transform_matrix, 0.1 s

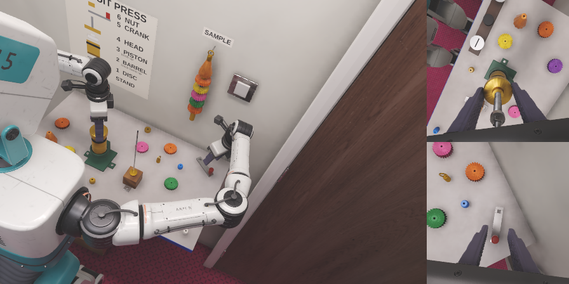R 559 -399 80, 15 21 -97, 82 -57 0, 42. L 397 -13 180, 0 0 -100, 82 57 0, 59. Base. Camera -226 -420 1091, 65 3 -76, 33 -91 24
right matrix: 0.550 0.822 0.149 0.559 0.794 -0.569 0.212 -0.399 0.259 0.002 -0.966 0.080; gripper: 0.042
left matrix: -0.571 0.821 -0.004 0.397 0.821 0.571 0.001 -0.013 0.003 -0.002 -1.000 0.180; gripper: 0.059
base: 0.000 0.000 0.000

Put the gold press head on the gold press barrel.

right matrix: 0.550 0.822 0.149 0.560 0.794 -0.569 0.211 -0.399 0.259 0.002 -0.966 0.079
left matrix: -0.406 0.914 -0.004 0.397 0.914 0.406 0.002 -0.013 0.003 -0.003 -1.000 0.178; gripper: 0.074
